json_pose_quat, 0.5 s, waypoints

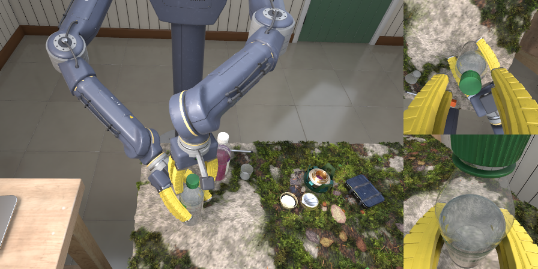R 802 94 913, 56 70 -44, 78 -62 1, 59. L 785 78 1031, 0 0 -100, 45 -90 0, 62. Camera 1169 92 1651, -65 0 -76, -6 100 5
{"right": {"position": [0.802, 0.094, 0.913], "rotation": [0.228, -0.762, -0.371, -0.478], "gripper": 0.059}, "left": {"position": [0.785, 0.078, 1.031], "rotation": [0.001, -0.973, -0.229, 0.000], "gripper": 0.062}}

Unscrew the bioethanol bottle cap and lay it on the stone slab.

{"right": {"rotation": [0.228, -0.763, -0.372, -0.478], "gripper": 0.050}, "left": {"position": [0.785, 0.077, 1.025], "rotation": [0.001, -0.974, -0.225, 0.000], "gripper": 0.022}}
